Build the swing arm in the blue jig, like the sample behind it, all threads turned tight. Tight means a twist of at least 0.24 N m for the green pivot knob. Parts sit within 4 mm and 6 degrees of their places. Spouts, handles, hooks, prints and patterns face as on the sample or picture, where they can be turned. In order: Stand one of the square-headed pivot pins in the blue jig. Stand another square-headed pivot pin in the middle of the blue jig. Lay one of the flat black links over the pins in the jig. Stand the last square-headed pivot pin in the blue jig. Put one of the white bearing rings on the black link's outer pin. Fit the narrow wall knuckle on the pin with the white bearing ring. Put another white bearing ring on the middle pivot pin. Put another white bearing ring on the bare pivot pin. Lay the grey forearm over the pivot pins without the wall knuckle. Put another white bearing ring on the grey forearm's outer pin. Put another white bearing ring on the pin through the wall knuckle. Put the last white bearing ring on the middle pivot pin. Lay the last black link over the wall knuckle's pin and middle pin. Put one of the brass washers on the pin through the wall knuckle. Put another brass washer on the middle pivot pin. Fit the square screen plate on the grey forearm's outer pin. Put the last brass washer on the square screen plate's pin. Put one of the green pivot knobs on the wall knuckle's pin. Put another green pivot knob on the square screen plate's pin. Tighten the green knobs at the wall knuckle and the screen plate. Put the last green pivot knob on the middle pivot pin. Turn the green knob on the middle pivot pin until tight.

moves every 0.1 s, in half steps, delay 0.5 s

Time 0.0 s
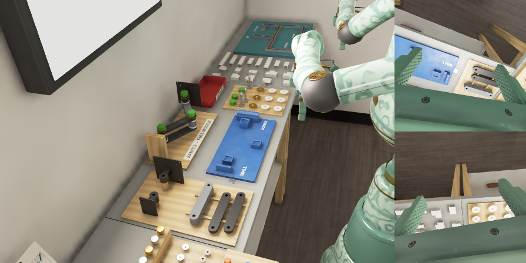C536 R648686659500600500478500402110e630642590 L571672512500600500478500402110e563612441

hold
B501499499
B504497498
R500500500 L500500500 B508495495
B512492492
B516489490
B520487488
B523485486
B526483484
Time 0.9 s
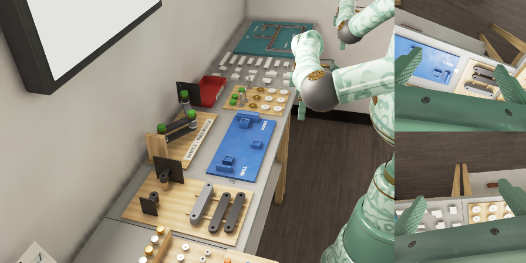C536 R649685660500600500478500403110e630642591 L570672513500600500478500402110e562612442

B528482484
B530480482
B531479481
B531479481
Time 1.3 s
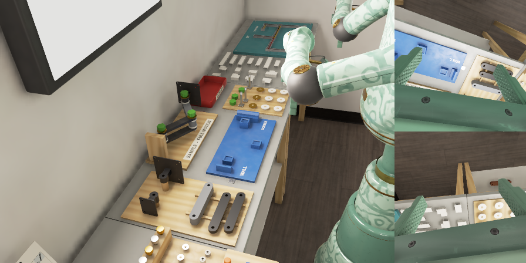C536 R648686666500600500475500403110e628642597 L565672522500600500475500403110e556612450

B531479481
B531479481
B529480482
B527482483
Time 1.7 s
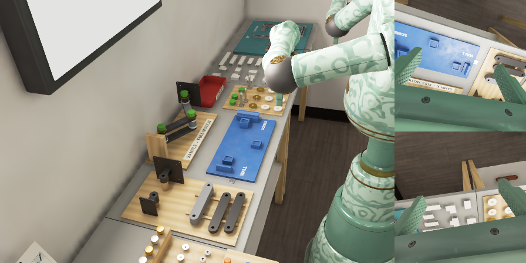C536 R647686677500600500470500405110e623642608 L557672537500600500470500405110e545612464

B525484485
B523485486
B520487488
B516489490
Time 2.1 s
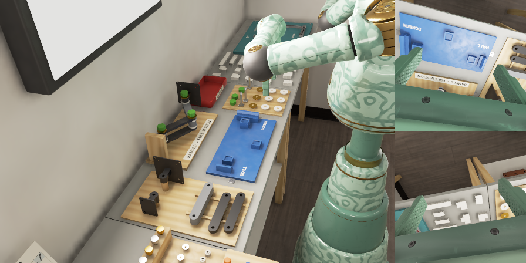C536 R647686688500600500465500406110e620642621 L550672554500600500465500406110e533612482

B512492493
B508495495
hold
hold
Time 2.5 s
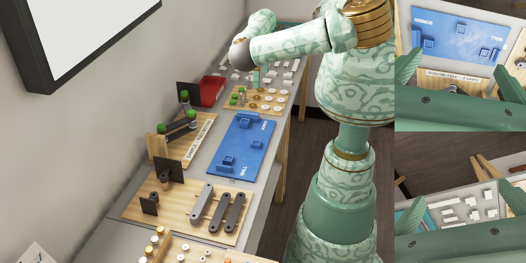C536 R648686697500600500461500408110e617642631 L544672567500600500461500408110e524612497

hold
hold
hold
hold
